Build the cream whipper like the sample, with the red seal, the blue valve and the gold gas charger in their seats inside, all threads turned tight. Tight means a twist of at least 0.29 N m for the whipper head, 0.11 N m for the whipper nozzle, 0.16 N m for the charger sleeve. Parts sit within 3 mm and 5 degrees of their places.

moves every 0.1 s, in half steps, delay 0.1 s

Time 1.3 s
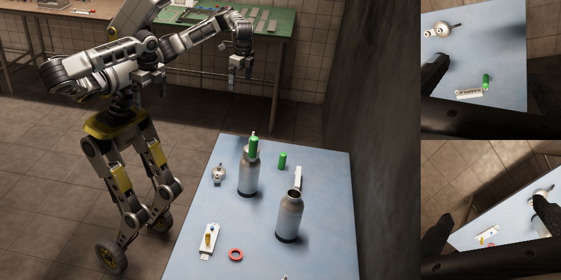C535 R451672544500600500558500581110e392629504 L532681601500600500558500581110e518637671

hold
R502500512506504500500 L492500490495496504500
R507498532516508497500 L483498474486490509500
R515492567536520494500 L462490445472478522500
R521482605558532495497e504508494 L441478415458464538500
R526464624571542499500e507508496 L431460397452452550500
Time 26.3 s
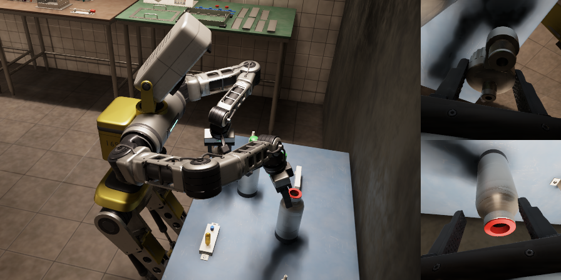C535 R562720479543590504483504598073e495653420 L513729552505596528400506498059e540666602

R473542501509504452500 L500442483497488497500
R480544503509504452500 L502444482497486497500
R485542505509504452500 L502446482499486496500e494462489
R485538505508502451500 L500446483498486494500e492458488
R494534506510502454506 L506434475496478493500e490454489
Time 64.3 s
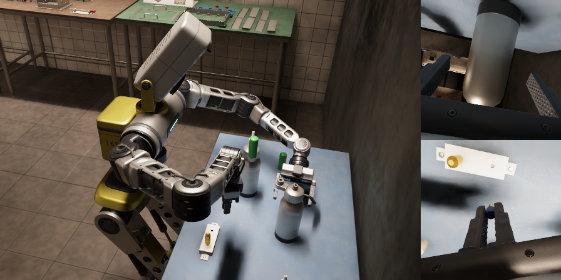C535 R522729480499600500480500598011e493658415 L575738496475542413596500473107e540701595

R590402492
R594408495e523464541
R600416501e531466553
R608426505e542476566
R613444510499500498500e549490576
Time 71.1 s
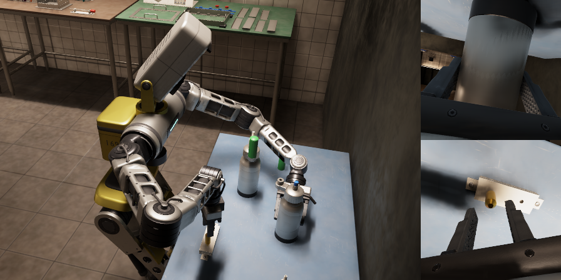C535 R503745465500600500471500596039e477670402 L571746480475542413596500473076e540706582

R500552500e515524506
R500536500
R500520500
R500506500500500500461
hold
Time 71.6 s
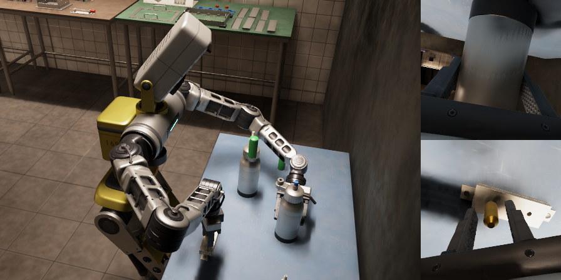C535 R503755465500600500471500596039e479674403 L571746480475542413596500473076e540706582

hold
hold
R500496500
R500476500
R503452501
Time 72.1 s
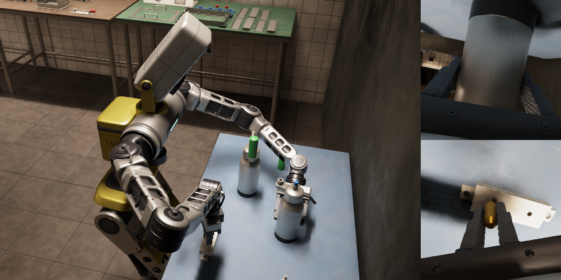C535 R503754465500600500471500596017e479673403 L571746480475542413596500473076e540706582

R520426508
R542410517
R564406527e533446527
R577410533e542444536
R584412535
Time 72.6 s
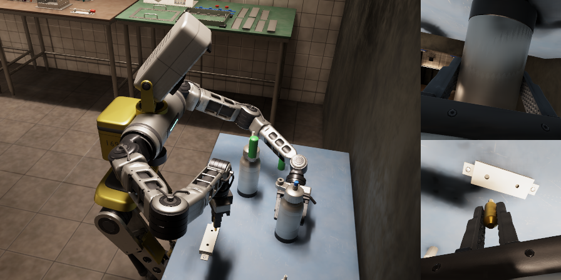C535 R514732470500600500471500596017e484660408 L571746480475542413596500473076e540706582

R586414534
R586414534
R586416536
R589418537
R589420537e542466568
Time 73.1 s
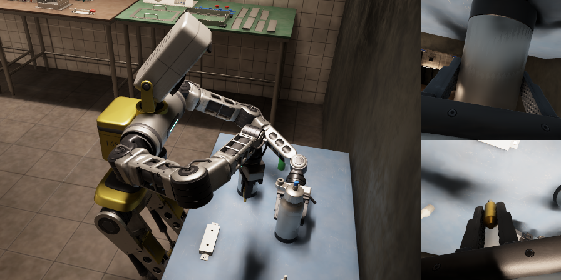C535 R534711478499600500471500596017e494653419 L571746480475542413596500473076e540706582

R591428536e540470573
R588440533
R570464526
R551482518501500497500
R527494510
